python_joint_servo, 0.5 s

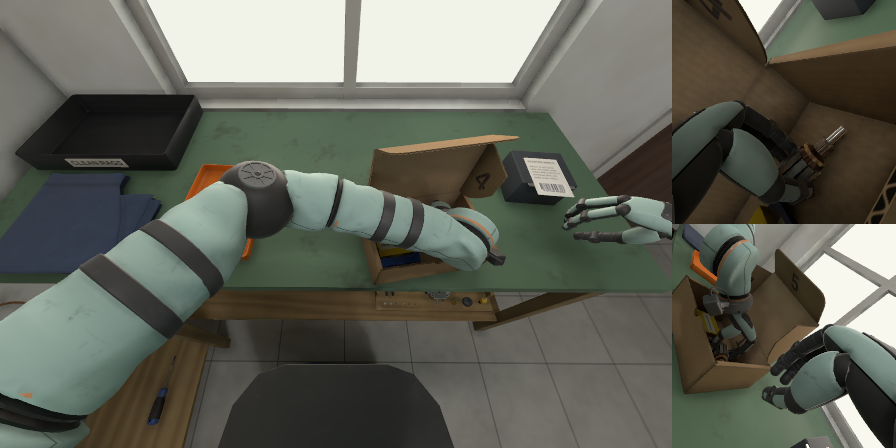R joints -11 59 40 117 137 -81 -24, 388 -388 921, 27 33 -91, 58 70 42, 13, tips 13 27 104, 18 52 106, 3 52 105. L joints 99 -3 -89 74 67 -94 128, 470 -214 785, 12 -1 -99, -98 17 -12, 26, tips 12 -8 104, 18 -46 105, 3 -47 105. Torso joints 164. Base. Head 0 45. Camera 188 -2 1262, 52 0 -85, 0 -100 0
right.servo_j([-0.192, 1.033, 0.699, 2.044, 2.398, -1.407, -0.413])
right.gripper.move(0.013)
right.move_thumb(0.013, 0.027, 0.104)
right.move_index(0.018, 0.052, 0.106)
right.move_middle(0.003, 0.052, 0.105)
left.servo_j([1.731, -0.054, -1.552, 1.287, 1.163, -1.632, 2.226])
left.gripper.move(0.026)
left.move_thumb(0.012, -0.008, 0.104)
left.move_index(0.018, -0.046, 0.105)
left.move_middle(0.003, -0.047, 0.105)
torso.move(0.164)
base.move(0.000, 0.000, 0.000)
head.move(0.000, 0.788)

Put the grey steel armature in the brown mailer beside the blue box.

right.servo_j([-0.193, 1.034, 0.702, 2.046, 2.400, -1.407, -0.412])
right.move_thumb(0.013, 0.026, 0.104)
left.servo_j([1.726, -0.053, -1.557, 1.289, 1.157, -1.631, 2.230])
left.gripper.move(0.038)
left.move_thumb(0.011, -0.001, 0.104)
left.move_index(0.018, -0.056, 0.105)
left.move_middle(0.003, -0.056, 0.105)
